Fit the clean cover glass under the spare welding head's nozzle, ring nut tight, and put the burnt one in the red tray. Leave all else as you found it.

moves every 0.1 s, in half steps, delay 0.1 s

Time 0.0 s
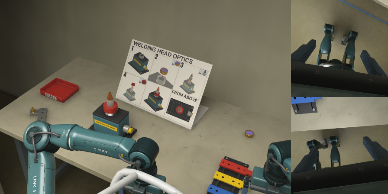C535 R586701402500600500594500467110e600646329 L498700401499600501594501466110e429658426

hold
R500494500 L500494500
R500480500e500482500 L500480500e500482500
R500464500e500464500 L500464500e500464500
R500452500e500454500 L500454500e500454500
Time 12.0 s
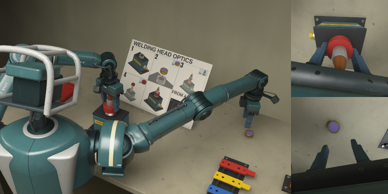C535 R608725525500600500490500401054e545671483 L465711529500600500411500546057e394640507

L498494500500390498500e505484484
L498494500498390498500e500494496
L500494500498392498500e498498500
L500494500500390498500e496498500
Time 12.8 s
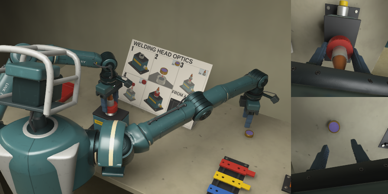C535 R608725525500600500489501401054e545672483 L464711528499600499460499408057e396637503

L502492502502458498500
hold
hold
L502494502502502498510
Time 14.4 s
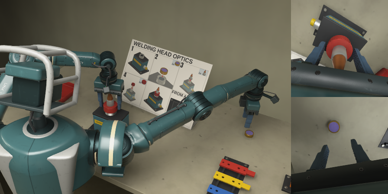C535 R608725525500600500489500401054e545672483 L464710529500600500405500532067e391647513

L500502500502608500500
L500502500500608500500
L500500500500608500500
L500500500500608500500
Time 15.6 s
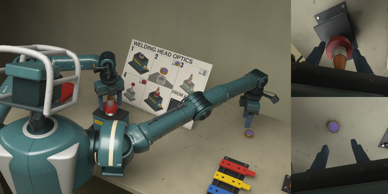C535 R608725525500600500489500401054e545672483 L464710529500600500597500526067e390661520

L500500498500608500500
L500500498500608500500
L500500500500600500500
L500500500500562500500
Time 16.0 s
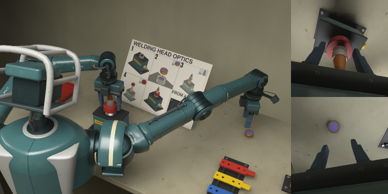C535 R608725525500600500489500401054e545672483 L464710529500600500585500448067e390665521

L500500500502522500500
hold
L500500500500500502500
hold
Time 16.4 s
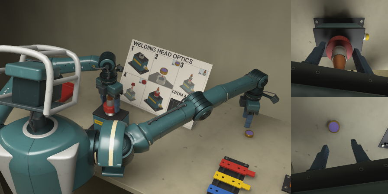C535 R608725525500600500489500401054e545672483 L464710529500600500574500433067e390665521

L500500500500500500500
L500500500500500500460
L500500500500498500460
L500500500500490500460
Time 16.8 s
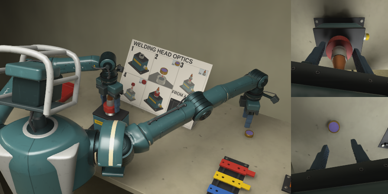C535 R608725525500600500489500401054e545672483 L464710529500600500574500433066e390665521

L500500500500454498460
L500500500500414498490e498484496
L500500500500396498490
L500500500498392498490
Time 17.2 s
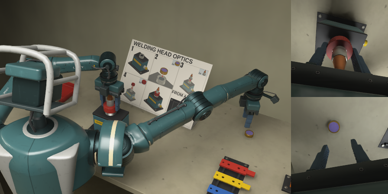C535 R608725525500600500489500401054e545672483 L464710529500600500592500462057e390663521

R500500500 L500500500498392498500
L500500500500392498500
L500500500500392498500
L500500500500392498500e498478494
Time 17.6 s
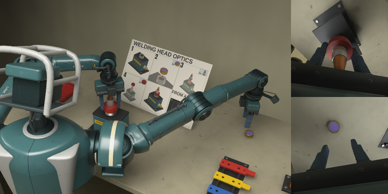C535 R608725525500600500489500401054e545672483 L464710529499600500591501541057e390660520

L500500500500392498500
L500500500500392498500
L500500500500392498500
L500500500500392498500
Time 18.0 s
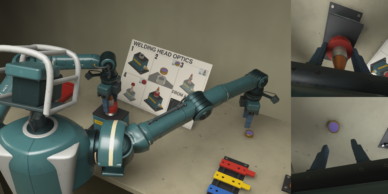C535 R608725525500600500489500401054e545671483 L464710529500600500533501594057e390656518

L500500500500392500500
L500500500500392500500e503474484
L500500500500390500500
L500500500500392500500
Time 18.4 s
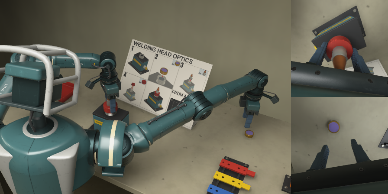C535 R608725525500600500489500401054e545672483 L464710529500600500445500584057e391650515

L500500500500392500500
L500500500500392498500
L500500500500392498500
L500500500500392498500
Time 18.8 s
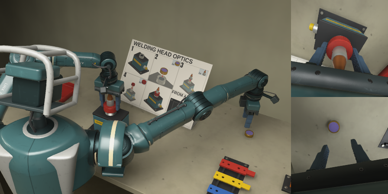C535 R608725525500600500489500401054e545672483 L464710529500600500402500517057e392646512

L500500500500390498500
L500500500500392498500e508474477
L500500500500392498500
L500500500500392498500
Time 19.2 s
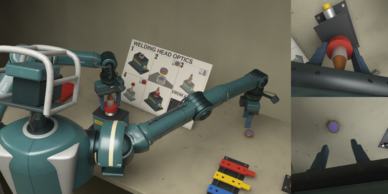C535 R608725525500600500489500401054e545672483 L464710528499600500420499440057e394641507

L500500502500392498500
L500500502500398498500
L500500502502438498500
L498500502502478498500
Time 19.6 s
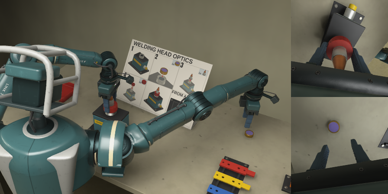C535 R608725525500600500489500401054e545672483 L464710528500600499483499401057e396637503

hold
hold
L500500502502502500510
L500500502502510500500
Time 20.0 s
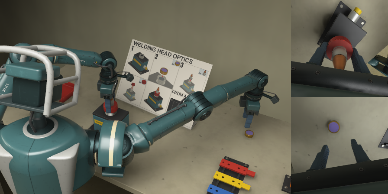C535 R608725525500600500489500401054e545672483 L464710528500600499487499401058e396637503

L500500500502548500500
L500500498500588502500
L500500500500606502500
L500500500502608500500
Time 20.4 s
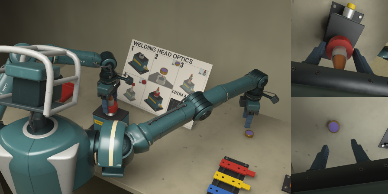C535 R608725525500600500489500401054e545672483 L464710528500600500453500411067e395639505

L500500500502608500500
L500500500500610502500
L500500500500610502500e495520518
L500500500500610500500
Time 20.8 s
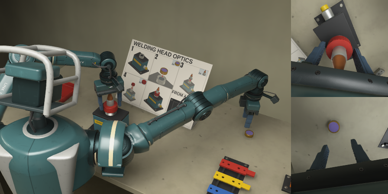C535 R608725525500600500489500401054e545672483 L464710528500600500403500474067e392644511

L500500500500610500500
L500500500500610500500
L500500500502610500500
L500502500502608500500
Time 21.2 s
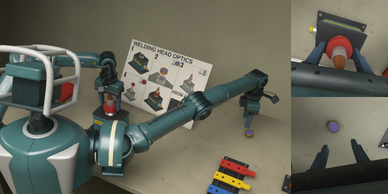C535 R608725525500600500489500401054e545671483 L464710529500600500422500562067e390650515

L500502500500608502500
L500500500500610502500
L502500500500610500500
L500500500500610500500
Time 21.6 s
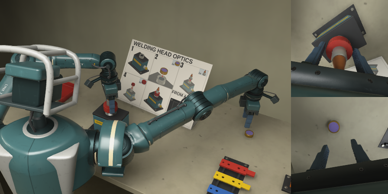C535 R608725525500600500489500401054e545671483 L464710529500600500493500600067e390655518

L500500500500610500500e500512506
L500500498500608500500
L500500498500608500500
L500500500502610502500
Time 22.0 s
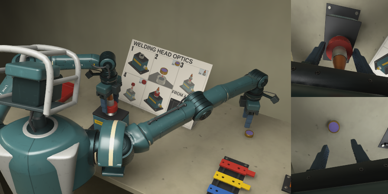C535 R608725525500600500489500401054e545671483 L464710529500600500568500573067e390659519

L500500502502610502500
L502500500500610500500
L500500500500610500500
L500500500500610500500
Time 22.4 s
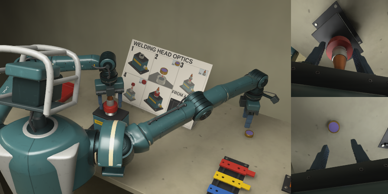C535 R608725525500600500489500401054e545671483 L464710529500600500600500509067e390661520

L500500500500610502500
L500500500500602502500
L500500498500564500500
hold
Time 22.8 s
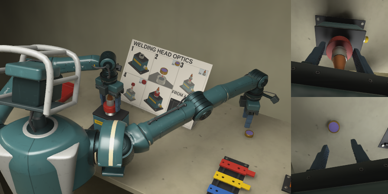C535 R608725525500600500489500401054e545671483 L464710529500600500575500434067e390665521

hold
hold
L500500502500498500460
L500500502500490500460
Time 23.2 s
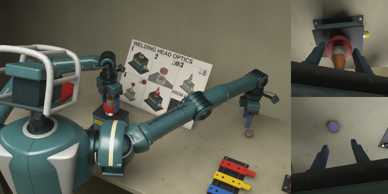C535 R608725525500600500489500401054e545671483 L464710529500600500569500428065e390665521

L500500500500454500460
L500500498500414500460
L500500500500394500490
L500500500500390500490e498480494
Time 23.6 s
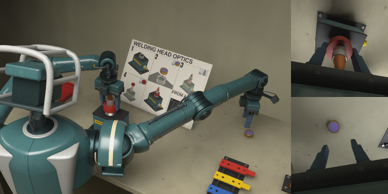C535 R608725525500600500489500401054e545671483 L464710529500600500597500474057e390663521

L500500500500390500490
L500500498500390500500
L500500498500390498500
L500500498500390498500
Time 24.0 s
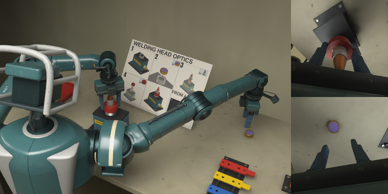C535 R608725525500600500489500401054e545671483 L464710529500600500585500553057e390659519

L500500500500390498500
L502502500500390498500e501478490
L502502500500390498500
L502502500500390498500
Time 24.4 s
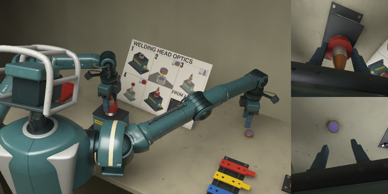C535 R608725525500600500489500401054e545672483 L464710529499600500518500598057e390655518

L502502500500390498500
L500502500500390498500
L500502500500390498500
L500502500500390498500
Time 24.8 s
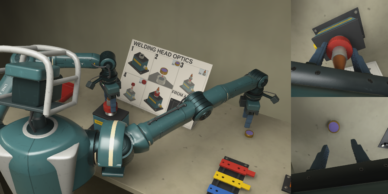C535 R608725525500600500489500401054e545672483 L464710529500600500439500579057e390651516

L502502500500390500500e505474482
L500502500500390500500
L500502500500390498500
L500502500500390498500
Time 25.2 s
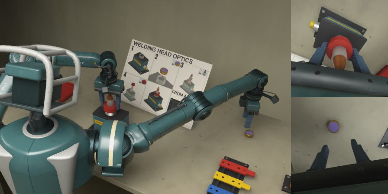C535 R608725525500600500489500401054e545671483 L464710528499600500402499519057e392647513

L500500500498390498500
L500500500500390498500
L500500502500390498500
L500500502500390498500e510474475
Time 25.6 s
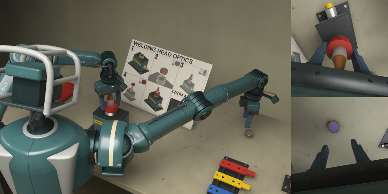C535 R608725525500600500489500401054e545671483 L464710528499600500419499441057e393643509

L500500502502390498500
L500500502502398498500
L500500502502436498500
hold
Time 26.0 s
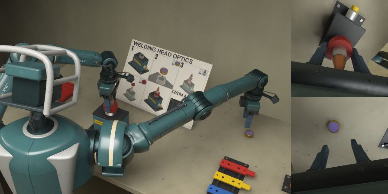C535 R608725525500600500489500401054e545671483 L465710528499600499483499401057e396638504

hold
hold
L500500502502500498510
L500500502502508498500
L500500500502546500500
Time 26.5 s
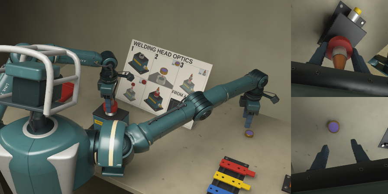C535 R608725525500600500489500401054e545671483 L465710528500600499487499401058e396637503

L500500498502584500500
L500500500500600500500
L500502500500602502500
L502502500502602500500
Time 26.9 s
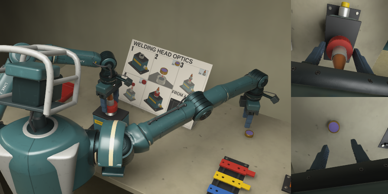C535 R608725525500600500489500401054e545671483 L464710528500600500432500427067e394641508

L500500500502604500500
L498500500500604502500
L500500500500604502500
L502500500500602500500
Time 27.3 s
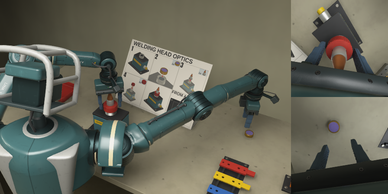C535 R608725525500600500489500401054e545671483 L464710528500600500400500497067e392646512

L500500500500602500500
L500500500500604500500
L500500500502604500500
L500502500502604500500
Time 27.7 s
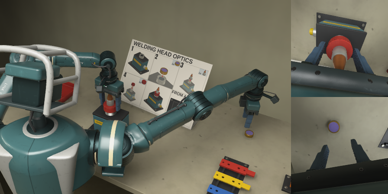C535 R608725525500600500489500401054e545671483 L464709529500600500427500568067e390651516

L500500498500602502500e500514506
L500500500500602502500
L500500500500604500500
L500502500500604500500
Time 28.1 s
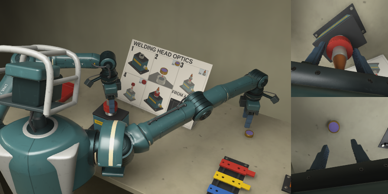C535 R608725525500600500489500401054e545672483 L464709529500600500485500599067e390654517

L500500500500604500500
L500500500500604500500
L500500500502602500500
L500500500502604502500
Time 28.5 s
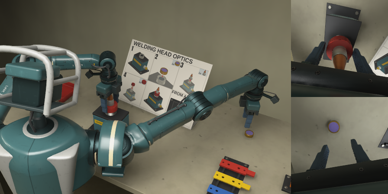C535 R608725525500600500489500401054e545672483 L464709529500600500560500580067e390658519

L500500500500604502500
L500500500500604502500
L500500500500602500500
L500500498500604500500
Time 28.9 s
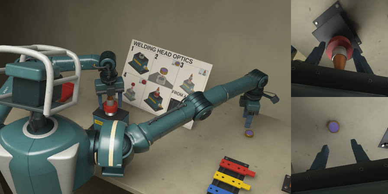C535 R608725525500600500489500401054e545672483 L464709529500600500599500515067e390662520

L500500500500604500500
L500500500500604500500
L500500500500596500500
L500500500502560500500
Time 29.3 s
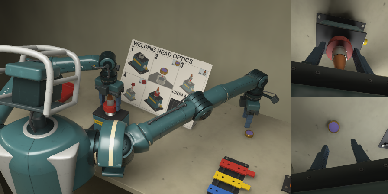C535 R608725525500600500489500401054e545672483 L464709529500600500575499434067e390665521

hold
hold
L500500500500500500500
hold
L500500500500500500460
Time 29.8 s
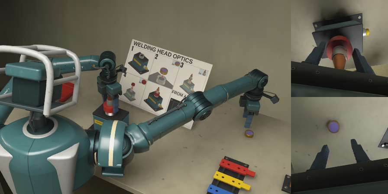C535 R608725525500600500489500401054e545672483 L464709529500600500562500421067e390666521

L500500500500498500460
L500500500500490500460
L502500500500456500490
L502500500498418500490e500482494
